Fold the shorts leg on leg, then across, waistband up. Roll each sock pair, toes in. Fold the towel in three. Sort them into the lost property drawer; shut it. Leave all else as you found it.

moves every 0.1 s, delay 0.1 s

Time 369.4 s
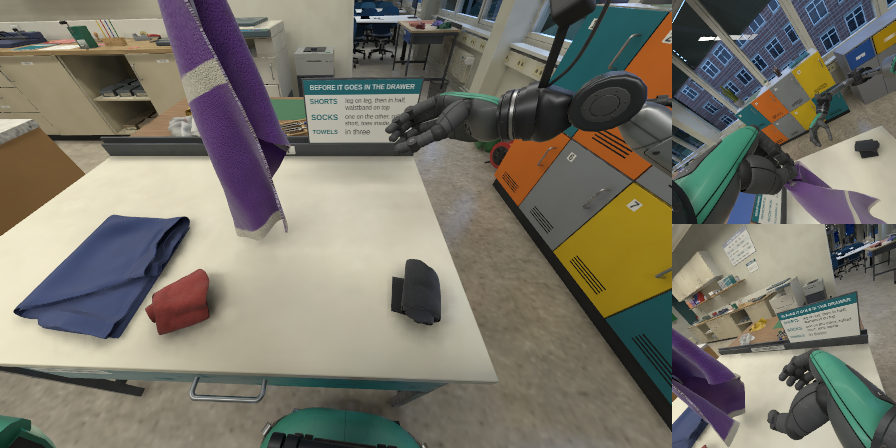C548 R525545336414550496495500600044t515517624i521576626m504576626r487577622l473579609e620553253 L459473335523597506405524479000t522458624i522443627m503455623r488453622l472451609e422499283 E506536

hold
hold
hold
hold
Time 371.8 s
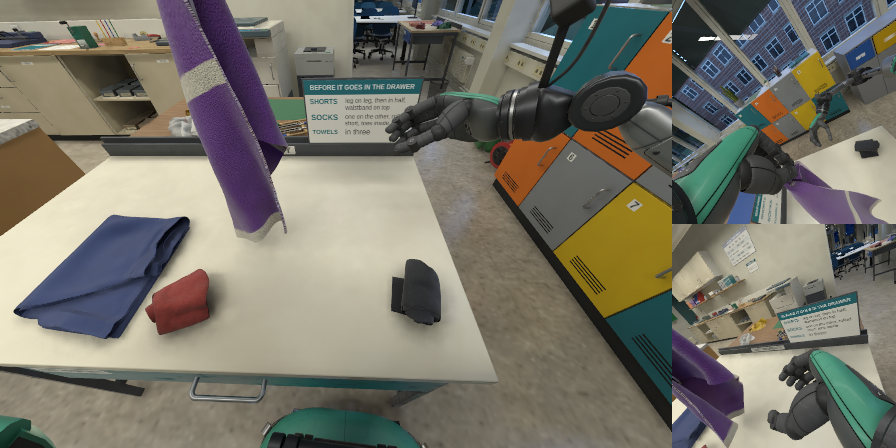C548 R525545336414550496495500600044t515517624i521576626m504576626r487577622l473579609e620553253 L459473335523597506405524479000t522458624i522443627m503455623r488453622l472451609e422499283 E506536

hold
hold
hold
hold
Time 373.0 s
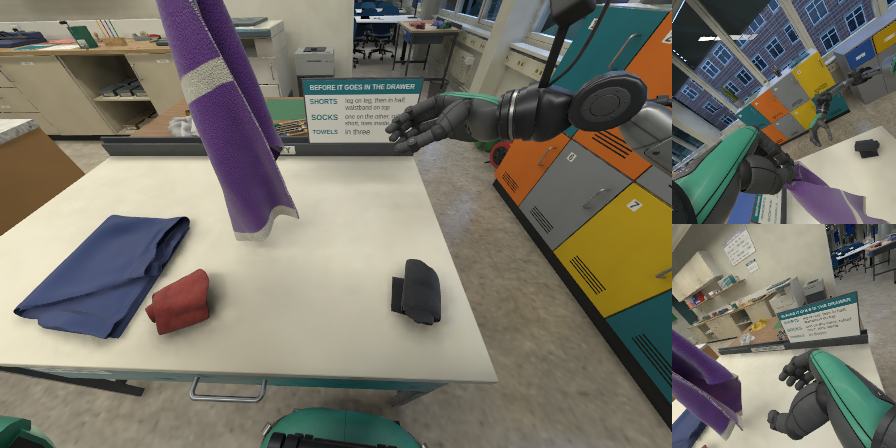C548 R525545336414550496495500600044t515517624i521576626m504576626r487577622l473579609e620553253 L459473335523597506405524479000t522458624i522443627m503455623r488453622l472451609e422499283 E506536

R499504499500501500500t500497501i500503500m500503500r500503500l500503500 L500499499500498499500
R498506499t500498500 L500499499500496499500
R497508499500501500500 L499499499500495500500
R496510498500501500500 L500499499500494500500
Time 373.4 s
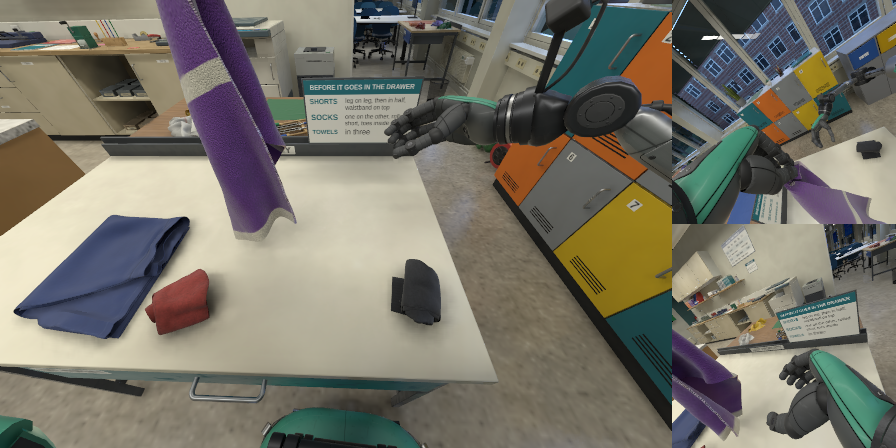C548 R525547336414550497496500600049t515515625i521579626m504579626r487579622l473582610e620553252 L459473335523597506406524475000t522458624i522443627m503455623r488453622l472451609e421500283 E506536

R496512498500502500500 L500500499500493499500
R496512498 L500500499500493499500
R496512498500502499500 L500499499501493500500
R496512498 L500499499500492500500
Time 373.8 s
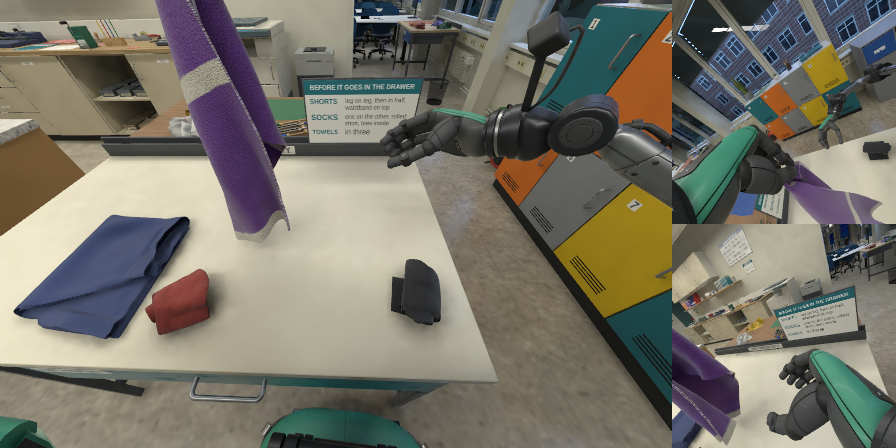C548 R523551335414550499498500600049t515515624i521579626m504579626r487580622l473582610e620555251 L460473335523597509409525466000t522458624i522443627m503455623r488453622l472451609e417503283 E506536

R496511498500502500500 L500499499500492499500
R496511499 L500499499500493499500e491504496
R497512499500502500500 L499500499500493500500
R496513498 L500499498500493500500
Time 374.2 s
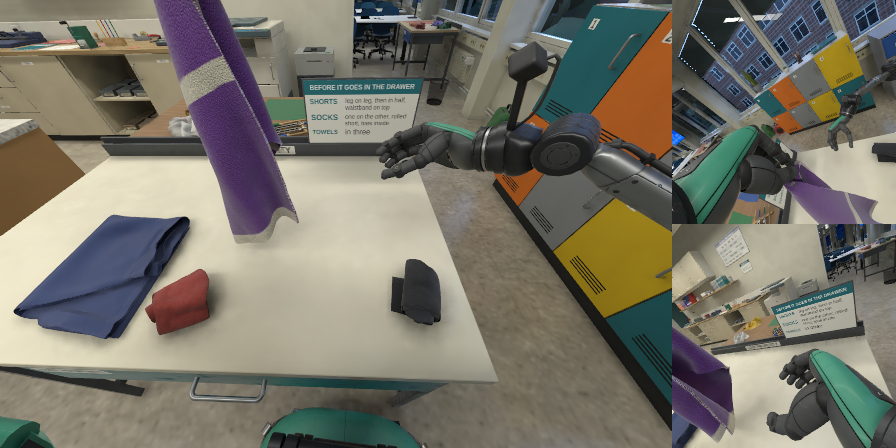C548 R521556335414551501501500600049t515515624i521579626m504579626r487580622l473582610e620556250 L459473335523597512414526457000t522458624i523443627m503455623r488453622l472451609e414504281 E506536

R496512498500502499500 L500499498501492499500
R496512498 L500499499501492499500
R496512498500502499500 L500500499500493500500
R496512498e500501499 L500499499500493500500
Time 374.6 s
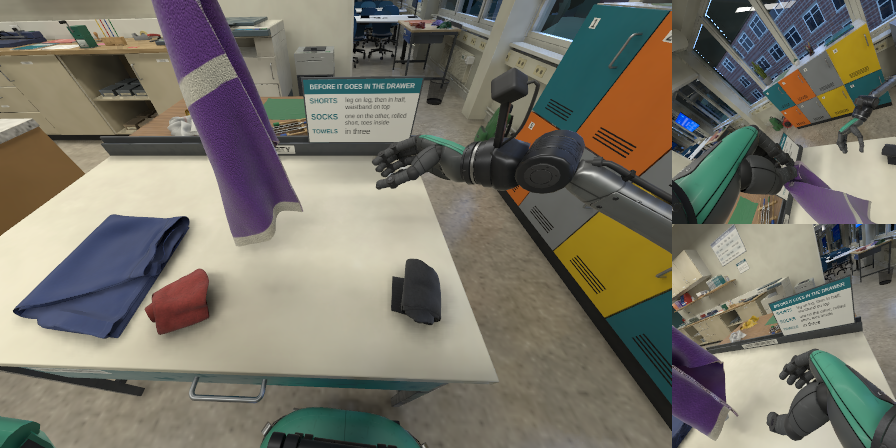C548 R520561334414551503503500600049t515515624i521579626m504579626r487580622l473582610e620558250 L459473334522596515419526447000t522458624i523443627m503455623r488453622l472451609e412505281 E506536

R496511499500501500500 L500499499500492500500
R496511499500501500500 L500499499500492499500
R496512498500502500500 L500500498500493499500
R496512498500502499500 L500500499500493500500
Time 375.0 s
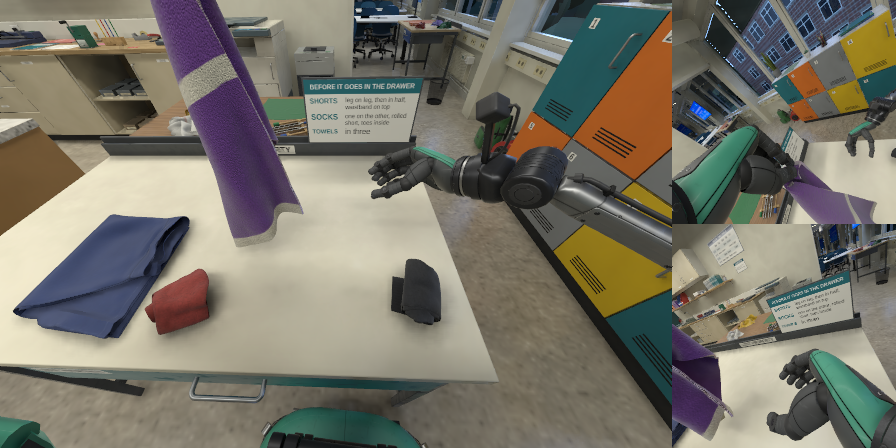C548 R518566334414552504505500600049t515515624i521579626m504579626r487580622l473582610e619559250 L459473334521596517425527439000t521458624i523443627m503455623r488453622l472451609e410506280 E506536

R496512498500502499500 L500499499500493500500
R496512498 L501499499501492500500
R496512498500502500500 L500499499501492499500
R496511499 L500499499500493499500
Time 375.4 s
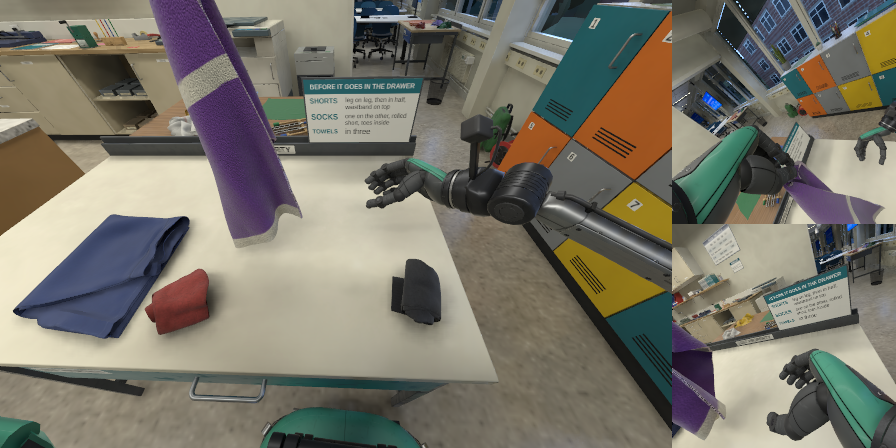C548 R516572333415552506507500600049t515515624i521579626m504579626r487580622l473582610e619562249 L459473334519596520433527431000t521458624i523444627m503454623r488453622l472451609e408507279 E506536

R497509499 L499499499500494500500
R498507499500501499500 L500500499500496500500
R499505499 L501500499500497500500
hold
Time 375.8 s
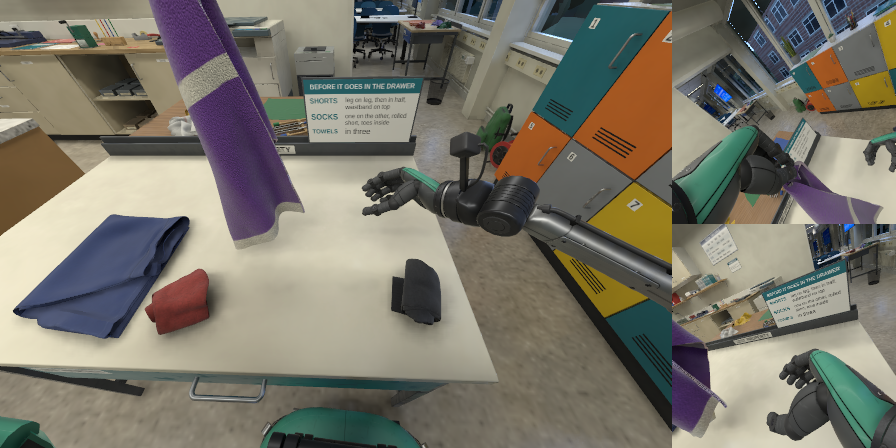C548 R515575333416553508509500600049t515515624i521579626m504579626r487580622l473582610e618564249 L459473334518596521438528427000t521458624i523444627m503454623r488453622l472451609e407507278 E506536

hold
hold
hold
hold
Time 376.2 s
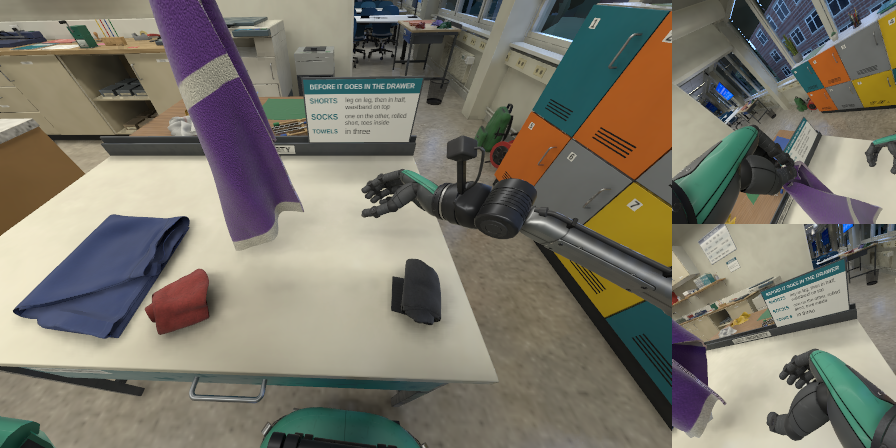C548 R515576333416553508510500600049t515515624i521579626m504579626r487580622l473582610e618564249 L459473334518596521439528426000t521458624i523444627m503454623r488453622l472451609e407507278 E506536

hold
hold
hold
hold
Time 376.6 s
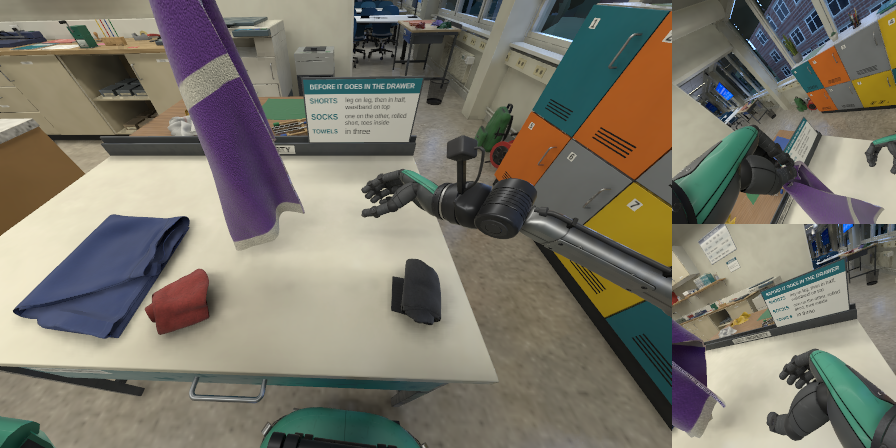C548 R515576333416553508510500600049t515515624i521579626m504579626r487580622l473582610e618564249 L459473334518596521439528426000t521458624i523444627m503454623r488453622l472451609e407507278 E506536

R497499499500501501500
R495497497500502501500
R491496495500503501500
R489495494501504501500 L499499499
R486495493501505502500
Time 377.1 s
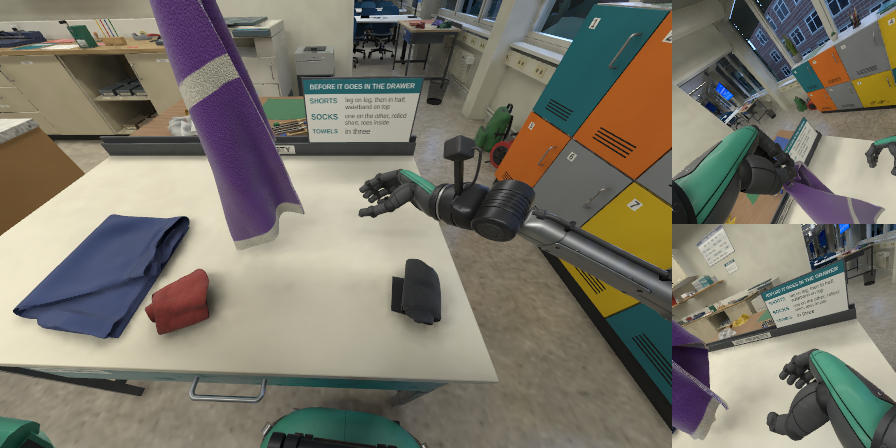C548 R513575332415552511513500599049t515515624i521579626m504579626r487580622l473582610e616567249 L459473334518596521439528426000t521458624i523444627m503454623r488453622l472451609e407507278 E506536

R485495493501505502500
R485495494501505502500
R485496495500506502500
R484496495500506503500
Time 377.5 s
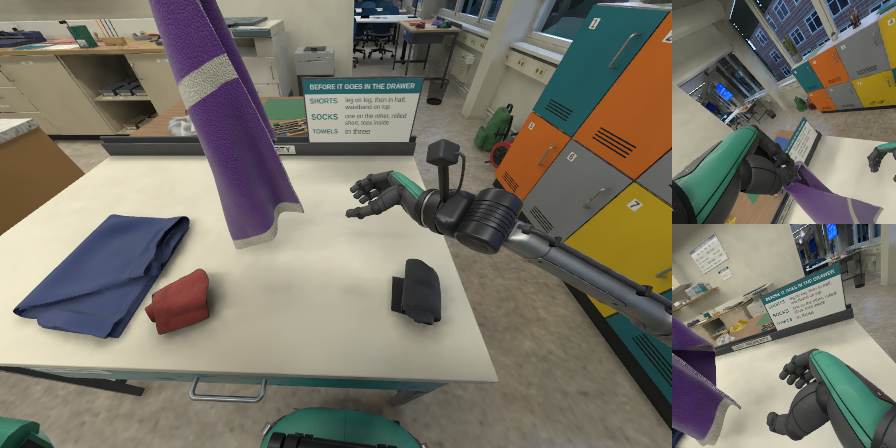C548 R508573329415549517519499598049t515515624i521579626m504579626r487580622l473582610e613571250 L459473334518596521439528426000t521458624i523444627m503454623r488453622l472451609e407507278 E506536

R485497495501506503500e486513505
R485498496501505502500
R485499496501505502500
R485500497501506502500
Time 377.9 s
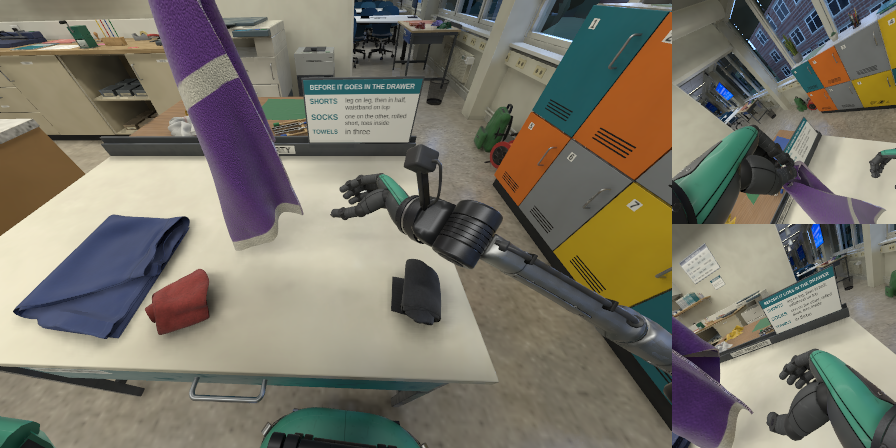C548 R501572328415546525528500596049t515515624i521579626m504579626r487580622l473582610e605579253 L459473334518596521439528426000t521458624i523444627m503454623r488453622l472451609e407507278 E506536

R485499498501506502500
R485499498500506502500
R486499498500506502500
R486500498501505502500
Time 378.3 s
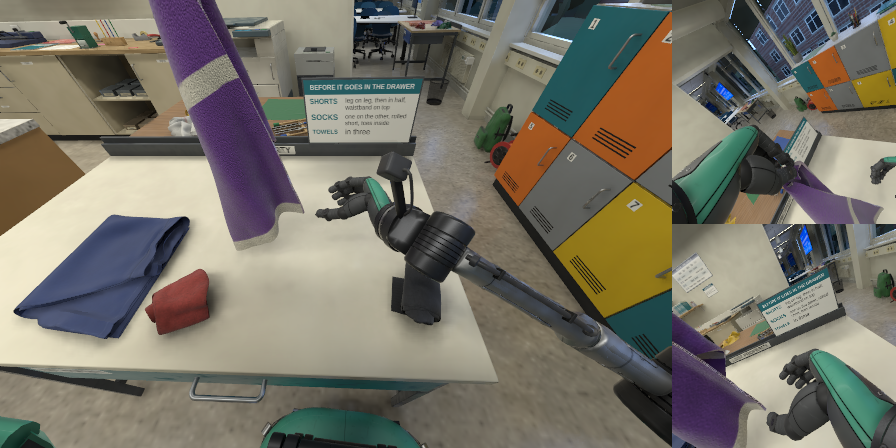C548 R495571327416543532536500593049t515515624i521579626m504579626r487580622l473582610e597585255 L459473334518596521439528426000t521458624i523444627m503454623r488453622l472451609e407507278 E506536

R486501499501505502500
R486501500
R486501501e487504506
R487502502e489501506
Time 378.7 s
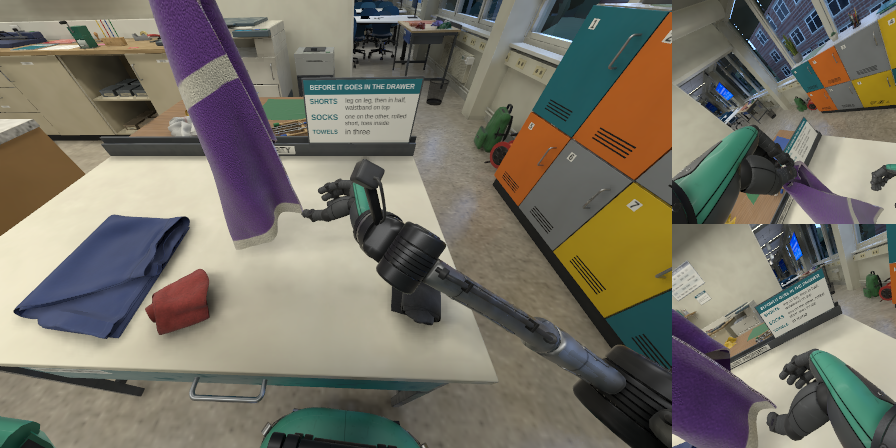C548 R489571327417541537541500591049t515515624i521579626m504579626r487580622l473582610e590588257 L459473334518596521439528426000t521458624i523444627m503454623r488453622l472451609e407507278 E506536

R487503503e489502506
R487505505500500501500e489503505
R488507506
R488506507
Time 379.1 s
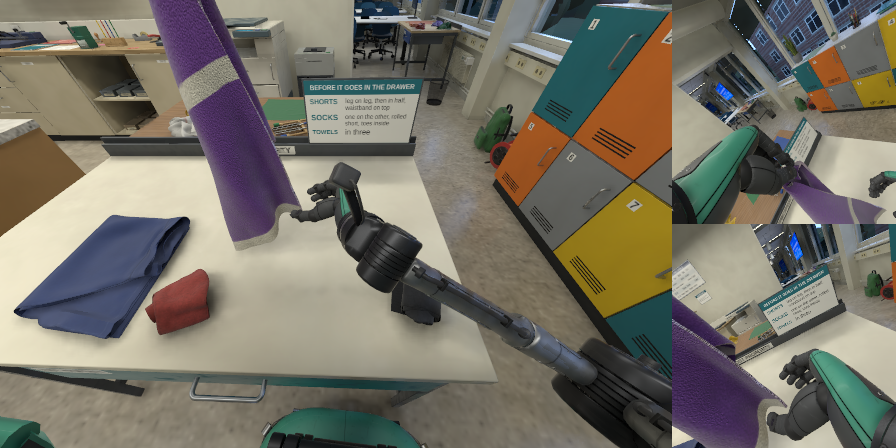C548 R484573328417540537541501591049t515515624i521579626m504579626r487580622l473582610e585589259 L459473334518596521439528426000t521458624i523444627m503454623r488453622l472451609e407507278 E506536

R488507507
R489507507
R491507507
R493505506
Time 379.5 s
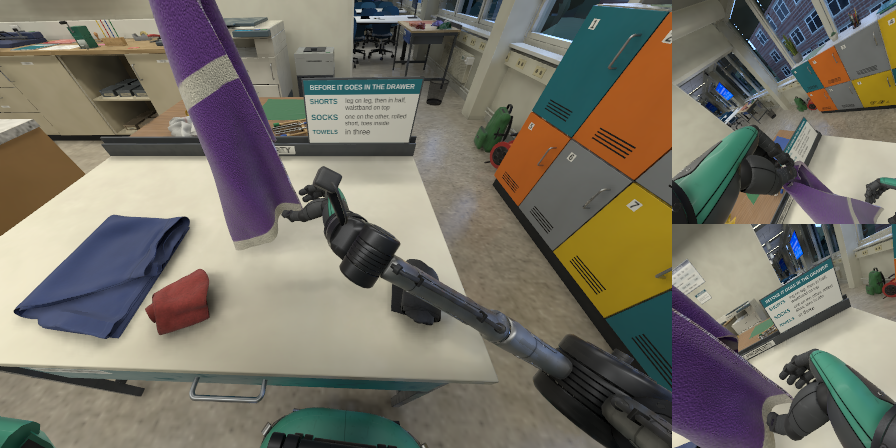C548 R479576331416540537541501591049t515515624i521579626m504579626r487580622l473582610e582590260 L459473334518596521439528426000t521458624i523444627m503454623r488453622l472451609e407507278 E506536

R496504504
hold
R499501500
hold
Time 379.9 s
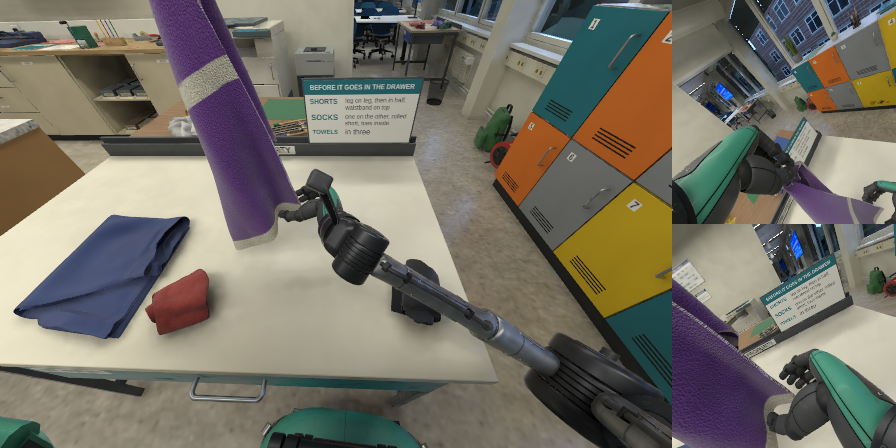C548 R477578333416540537541501591049t515515624i521579626m504579626r487580622l473582610e580591260 L459473334518596521439528426000t521458624i523444627m503454623r488453622l472451609e407507278 E506536

hold
hold
R500499500t500505500i500496500m500495500r500496500l500498500
R499499500t500506500i500495500m500494500r500495500l500497500
R499499501i500494500m500494500r500495500l500497500
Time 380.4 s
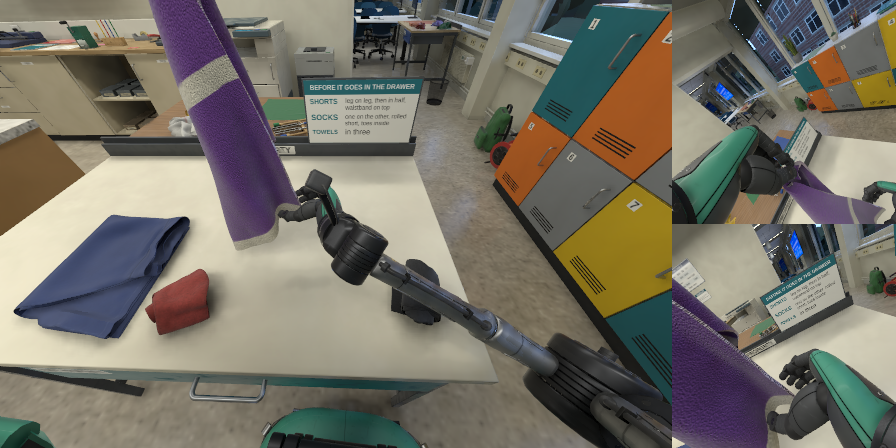C548 R477578333416540537541501591042t515518624i521576626m504575626r487576622l473580609e579591260 L459473334518596521439528426000t521458624i523444627m503454623r488453622l472451609e407507278 E506536

R499500501500501499500t500504500i500494500m500494500r500495500l500496500
R499500501t500504500i500494500m500494500r500495500
R498500500t500504500i500494500m500494500r500495500l500496500
R499499500t500504500i500494500m500494500r500495500l500496500
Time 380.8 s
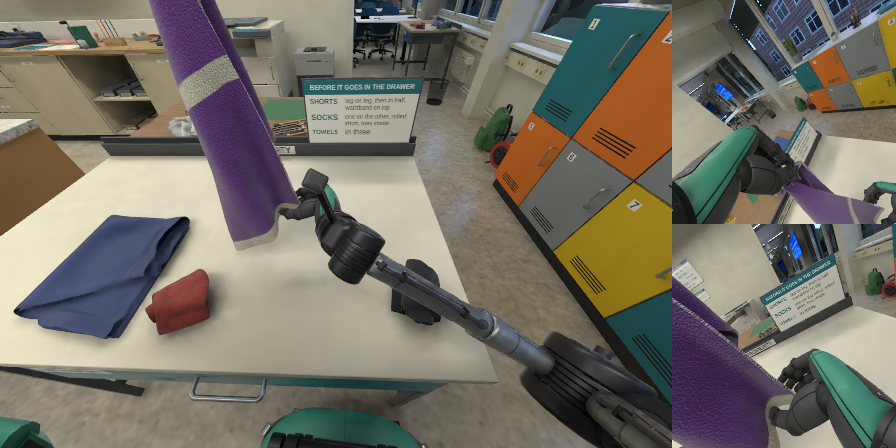C548 R476578333417541538542500591030t515523624i521568626m504567626r487570622l473576609e578591261 L459473334518596521439528426000t521458624i523444627m503454623r488453622l472451609e407507278 E506536

Rt500504500i500494500m500494500r500495500l500496500
Rt500505500i500494500m500494500r500495500l500496500
Rt500505500i500494500m500494500r500495500l500496500
Rt500505500i500494500m500494500r500495500l500495500
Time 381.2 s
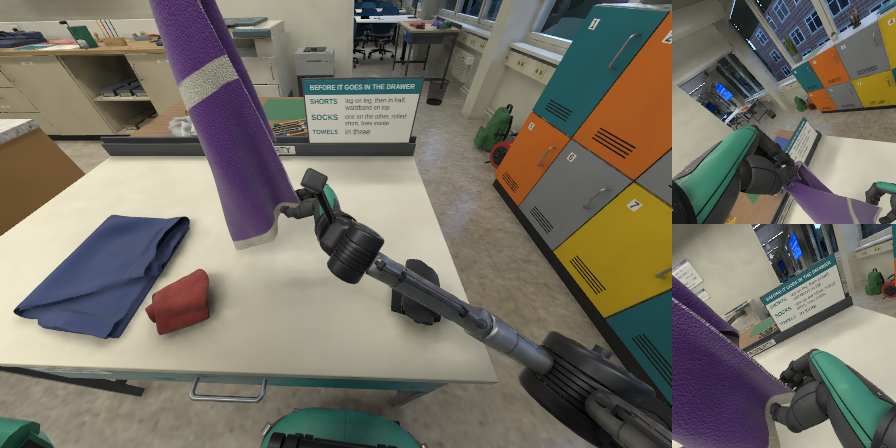C548 R476578333417541538542500591017t515529625i521560626m504560626r487564622l473570610e578591261 L459473334518596521439528426000t521458624i523444627m503454623r488453622l472451609e407507278 E506536

Rt500505500i500494500m500494500r500495500l500495500
Rt500505500i500493500m500494500r500495500l500495500
Rt500505500i500494500m500494500r500495500l500494500
Rt500505500i500493499m500494500r500494500l500494500
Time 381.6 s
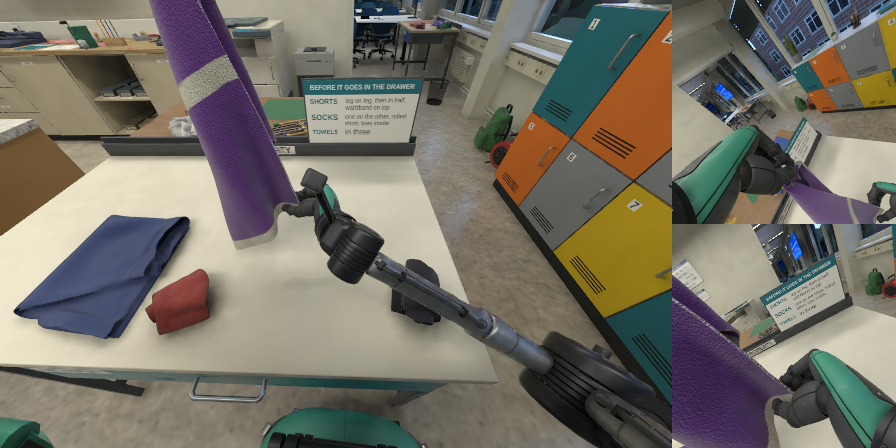C548 R476578333417541538542500591003t515534625i521553626m504552626r487557622l472564610e578591261 L459473334518596521439528426000t521458624i523444627m503454623r488453622l472451609e407507278 E506536

Rt500505500i500494498m500494499r500494500l500494500
Rt500507499r500494500l500494500
Rt500510497i499494498r500493500l500492500
Rt502524491i498486495m501492496l500491500
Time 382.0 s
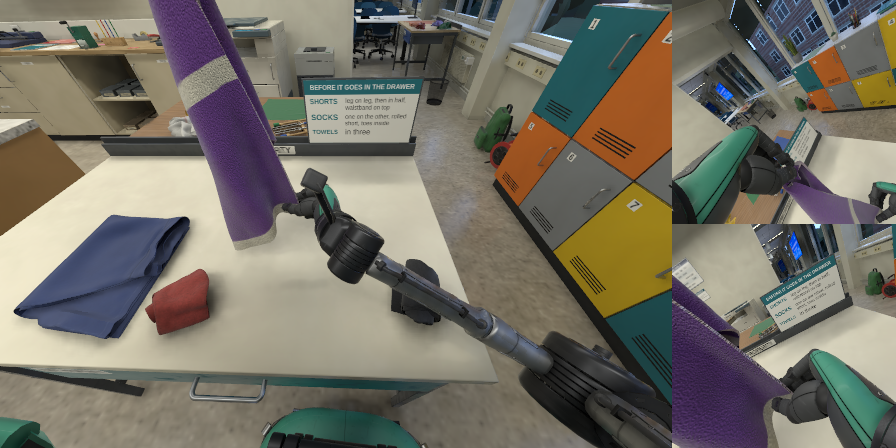C548 R476578333417541538542500591000t516535625i522551626m503549627r487550622l472555610e578591261 L459473334518596521439528426000t521458624i523444627m503454623r488453622l472451609e407507278 E506536

Rt504536482i497479490m502488493
Rt504540479i497477489m502487493
hold
hold
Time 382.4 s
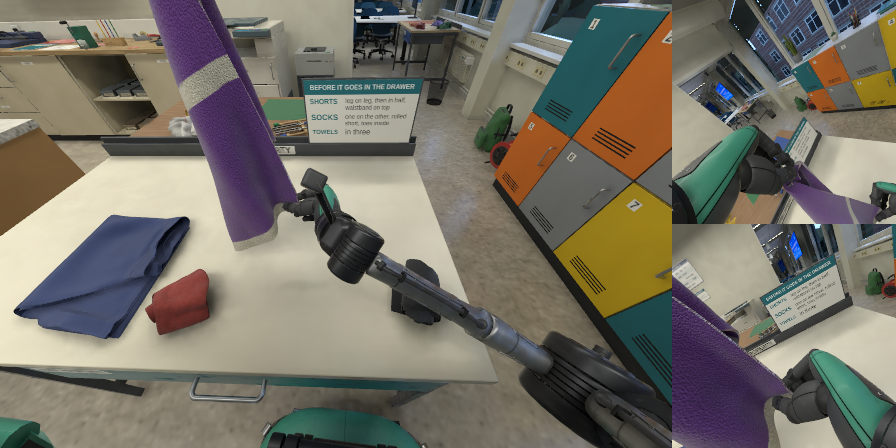C548 R476578333417541538542500591000t516537625i521550626m503545625r487546622l472549610e578591261 L459473334518596521439528426000t521458624i523444627m503454623r488453622l472451609e407507278 E506536

Rm502491494
hold
hold
hold
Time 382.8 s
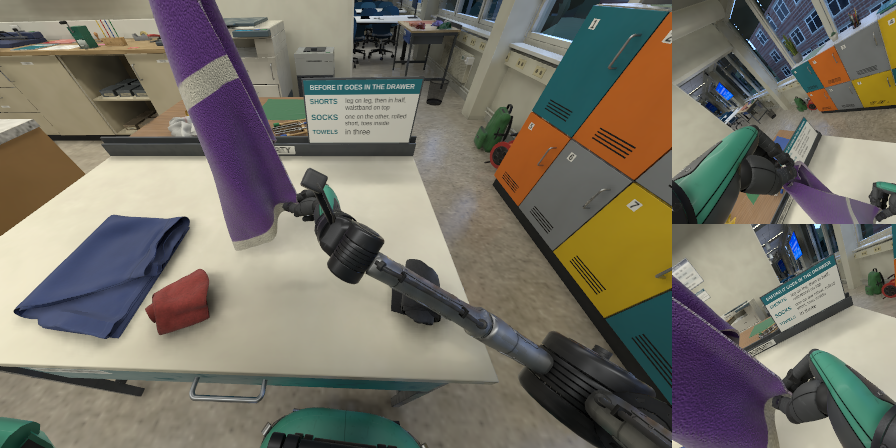C548 R476578333417541538542500591000t516537625i521550626m505546625r487546622l472549610e578591261 L459473334518596521439528426000t521458624i523444627m503454623r488453622l472451609e407507278 E506536

hold
R501496500500499499500 L500499500500499500500
R502492501500498499500e506493506 L500499500499497501500
R504487502500496499500 L499500500499495501500
R506484502499495498500 L499500500499493501500
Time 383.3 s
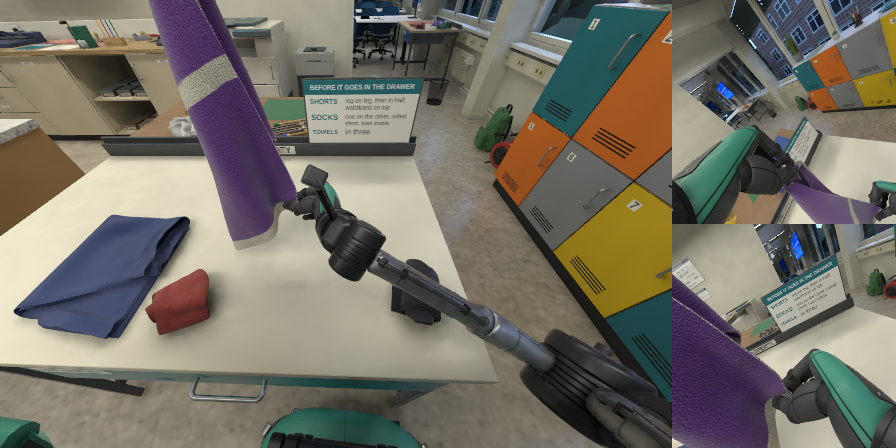C548 R477576333417542537540500592000t516537625i521550626m505546625r487546622l472549610e580588263 L459473334517596521441527424000t521458624i523444627m503454623r488453622l472451609e408506278 E506536

R509480503499494497500 L498501501499492501500
R510478503499494497500 L498501501499491501500
R511477504499493497500 L497501502499490501500
R511477504499493497500 L497501502498490501500
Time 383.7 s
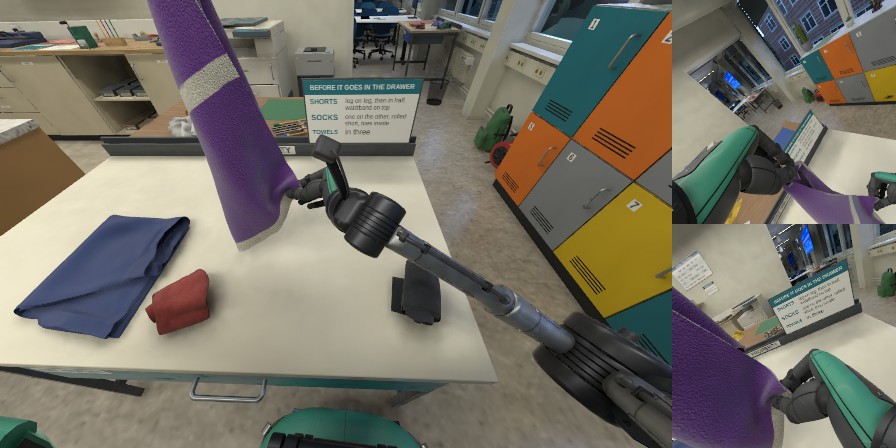C548 R480569334416545530534500594000t516537625i521550626m505546625r487546622l472549610e583584266 L458474335514597521448525418000t521458624i523444627m503454623r488453622l472451609e407506278 E506536

R512478505499493496500e514479510 L497502502498490501500
R512480505499493496500e514479509 L498502502498490501500m502507496
R513481505499493497500e514480507 L497502502499490501500
R513482505499493497500 L498503502499491501500
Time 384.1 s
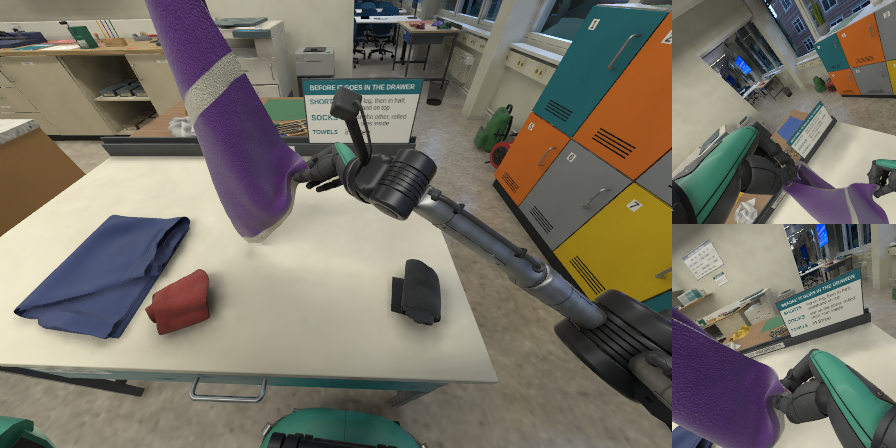C548 R485560336416550520523499597000t516537625i521550626m505546625r487546622l472549610e590574270 L457475336509597520462522410000t520458624i523444627m503454624r488453622l472451609e408504277 E506536

R514483505499494496500 L497503502498490501500
R514484505500495496500 L496503502498490500500
R515486505501496495500 L496504503498490499500
R517486506501496495500 L496505504498490499500
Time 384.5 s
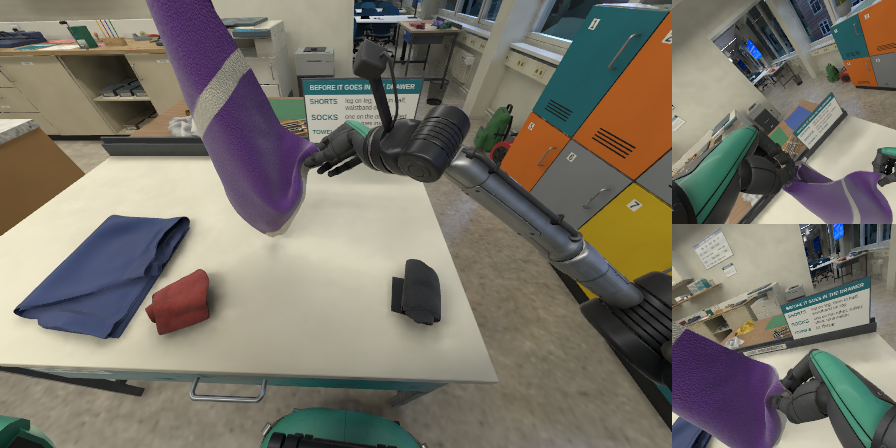C548 R490554338417554514516499599000t516537625i521550626m505546625r487546622l472549610e593569272 L455476336506598519473520406000t520458624i523444627m503454624r488453622l472451609e408504277 E506536

R518486507501496494500 L496507504498490499500e498499498
R519487507501497494500 L496507504498489499500
R521487506502497495500 L495508504498489498500
R521488507502497495500 L495509504498490498500
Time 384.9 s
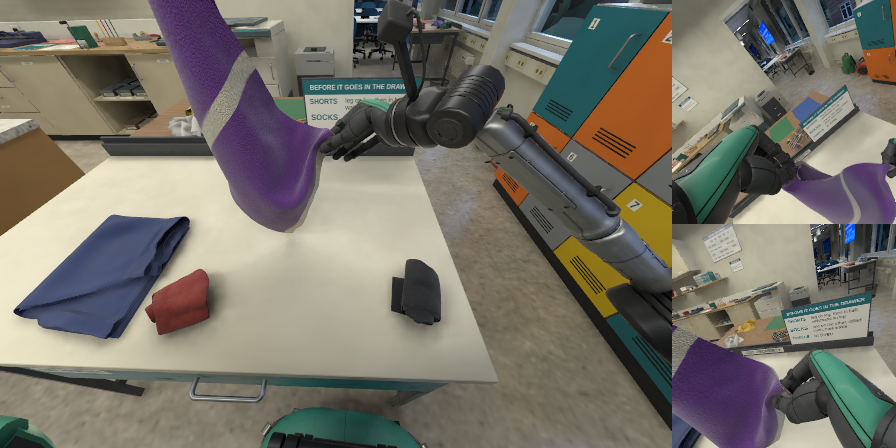C548 R498548341422561510510496599000t516537625i521550626m505546625r487546622l472549610e598562272 L453479338505598517490518402000t519458624i523444627m503453624r488453622l472451609e407504276 E506536

R522488508501497494500 L495511505498490498500
R521488508501496494500 L495511505497490498500
R522489508501496494500e509486498 L495511506497489498500
R521490508501497494500e509487498 L496512506498489499500e497500497
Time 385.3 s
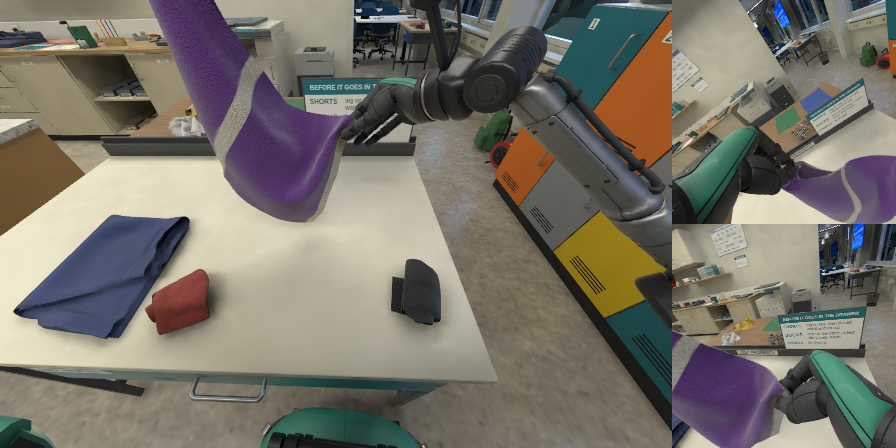C548 R506544344426566508505493600000t516537625i521551626m505546625r487546622l472549610e601558272 L451483340506599515503515401000t519458624i523444627m502453624r488453622l472451609e406505277 E506536

R521490507502497495500 L496513506498490499500e495498495
R520492507502497495500 L495513505498490498500t501463479e496500497
R518491508501497495500 L496512506498490498500e499501500
R517492508501497494500 L497513507498490498500
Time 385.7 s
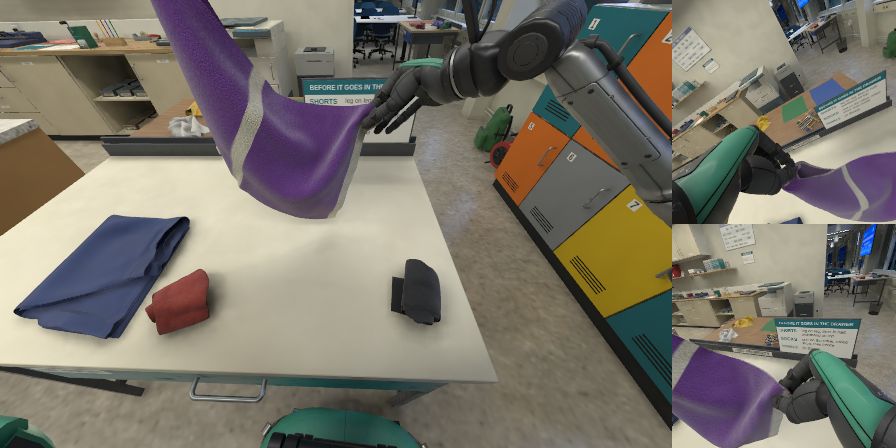C548 R515540348431572507499490600000t517537625i521551626m505546625r487546622l472549610e604553272 L449489343507599513520512403000t519458624i523444627m502453624r488453622l472451609e405506276 E506536

R516493508501498493500 L497513507498490498500
R515493508502499493500 L497514506499490498500
R513493507502500493500 L498514506500490498500
R513493507502501493500 L498515506501491498500
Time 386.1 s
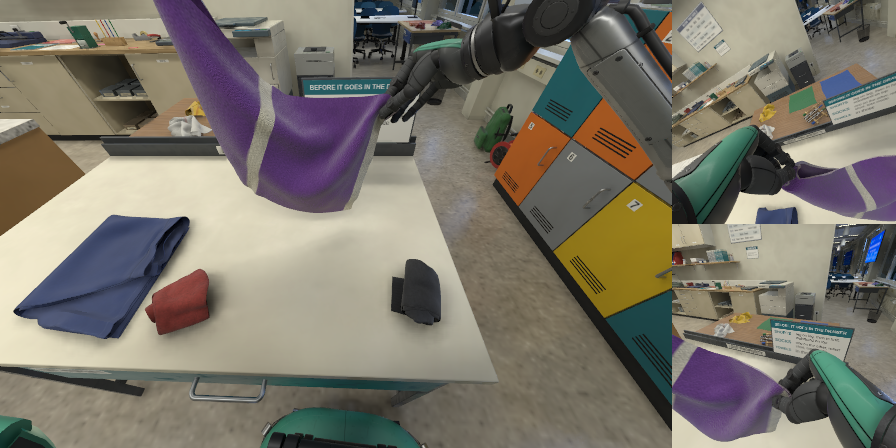C548 R522538352438578506496488599000t517537625i521551626m505546625r487546622l472549610e604549272 L448495346508599512534509406000t519458624i523444627m502453624r488453622l472451609e405508276 E506536

R513494507503501492500 L498517507501491499500
R512494507503501492500 L497517508501491498500
R512494508503501492500 L497518508501491498500
R512494508502502492500 L498518508501491498500
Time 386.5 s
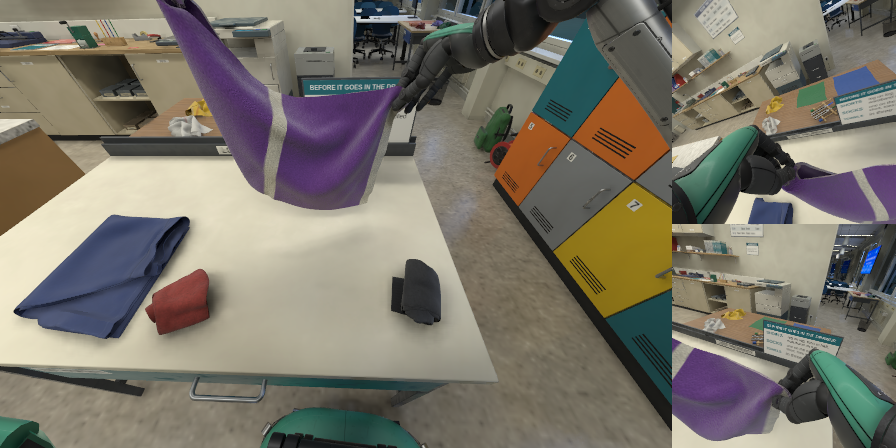C548 R528535355447584511496485599000t517537625i521551626m505546625r487546622l472549610e604546273 L447502349509598515546509412000t519458624i523445627m502453624r488453622l472451609e403511277 E506536

R511494507502502492500 L498520509501491498500
R511494507502502492500 L498520509501491498500
R510495508503501493500 L498521509501491498500
R510495508503501493500 L499521509501491498500e499505501
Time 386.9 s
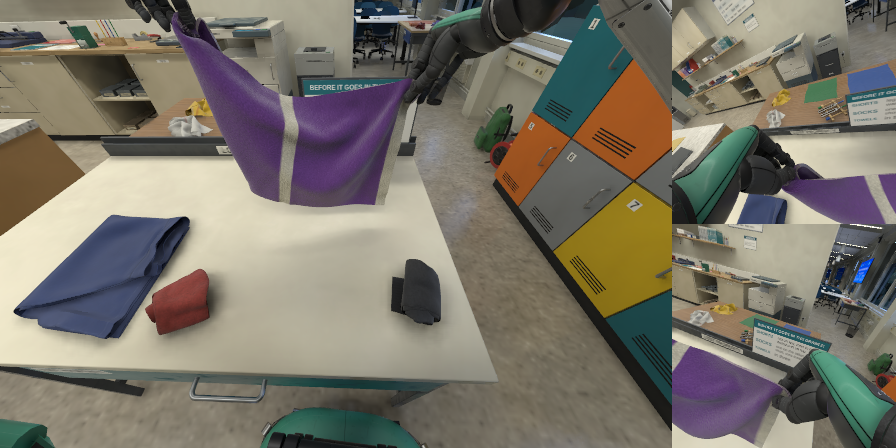C548 R533533359457589515496482598000t517537625i521551626m505546625r487546622l472549610e603542275 L446510353510598518557509418000t519458624i523445627m502453624r488453622l472451609e403515278 E506536

R509496508502501492500 L499522510500491498500
R509496508502502492500 L498522510501491498500
R508496508503502492500 L498524510501491498500
R508497508503501492500 L499524510501491498500
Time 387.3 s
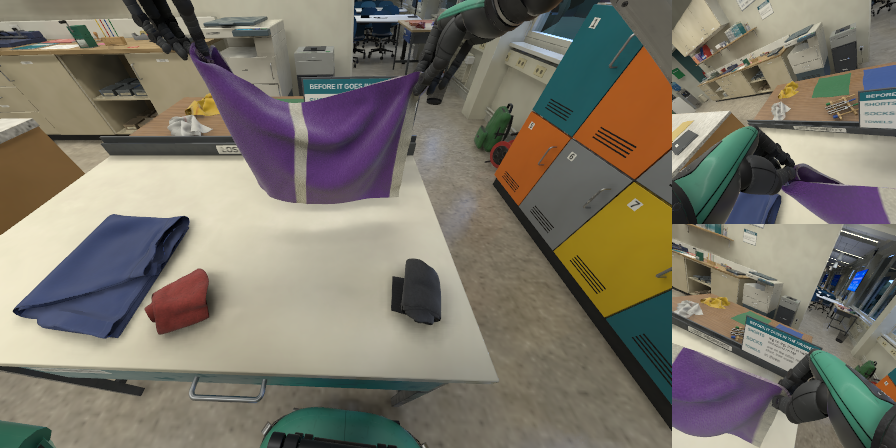C548 R536532362466592518496480598000t517537625i521551626m505546625r487546622l472549610e602540276 L446518357510598520566508425000t519458624i523445627m502452624r488453622l472451609e403516279 E506536

R507497507502501493500 L500522509501492498500
R506498506502501494500 L500519508501493498500
R504499505502501496500 L500515506501494499500
R502499503501501497500 L499510504500496499500
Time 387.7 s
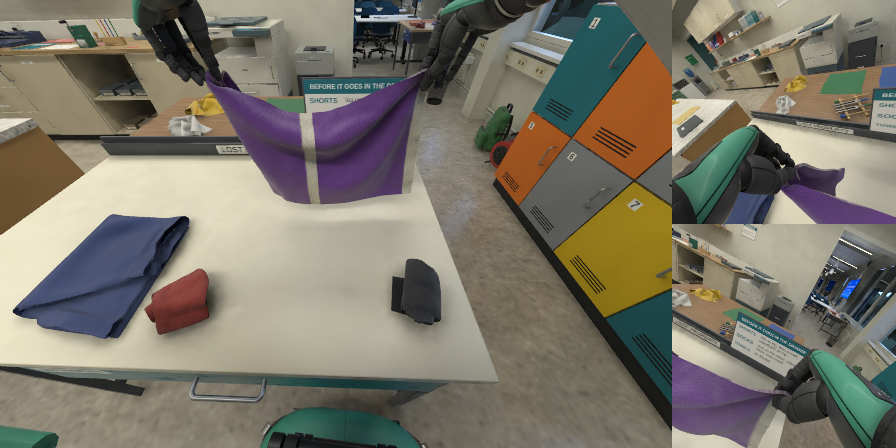C548 R540531365476595522495476597000t517537625i521551626m505547625r487546622l472549610e601537277 L445528361510597523575507435000t518458624i523445627m502452624r488453622l472451609e403521280 E506536

R501499501 L500505502500498500500
hold
hold
hold
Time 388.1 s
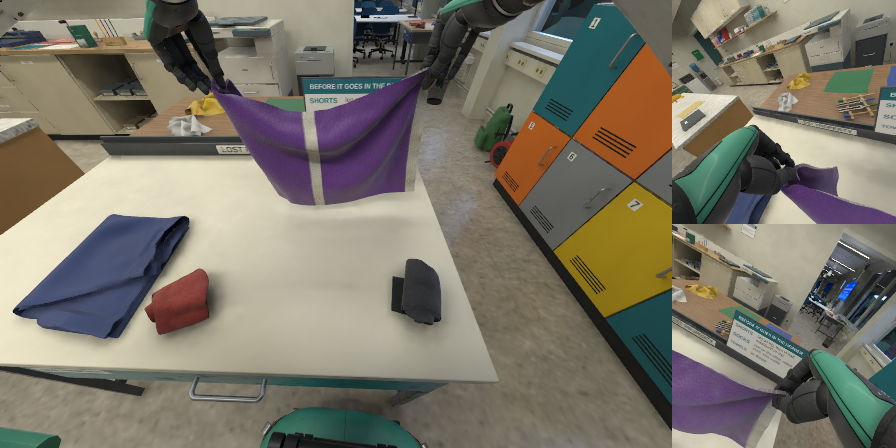C548 R540531366478595523496476597000t517537625i521551626m506547625r487546622l472549610e600537277 L445530362510597523577507437000t518458624i523445627m502452624r488453622l472451609e404521281 E506536

hold
hold
hold
hold
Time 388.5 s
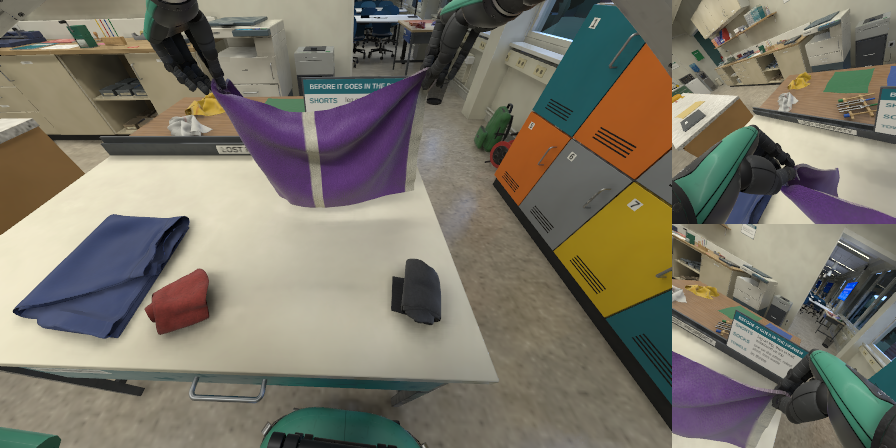C548 R540531366478595523496476597000t517537625i521551626m506547625r487546622l472549610e600537277 L445530362510597523577507437000t518458624i523445627m502452624r488453622l472451609e404521281 E506536

hold
hold
hold
hold
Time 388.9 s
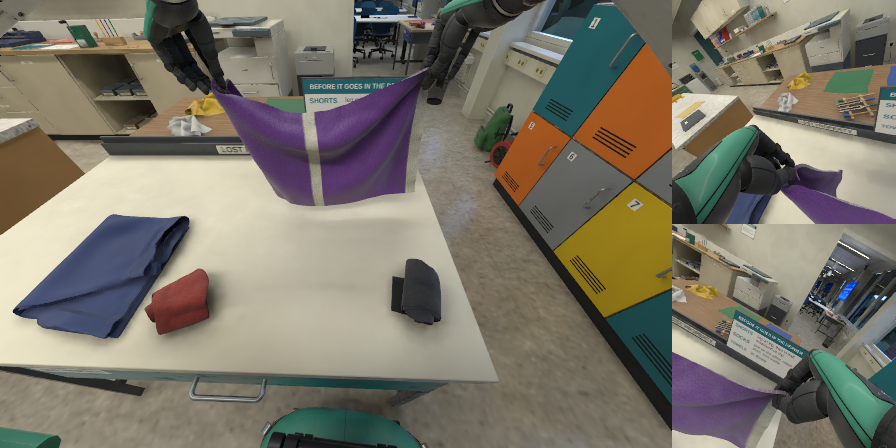C548 R540531366478595523496476597000t517537625i521551626m506547625r487546622l472549610e600537277 L445530362510597523577507437000t518458624i523445627m502452624r488453622l472451609e404521281 E506536

hold
hold
hold
hold
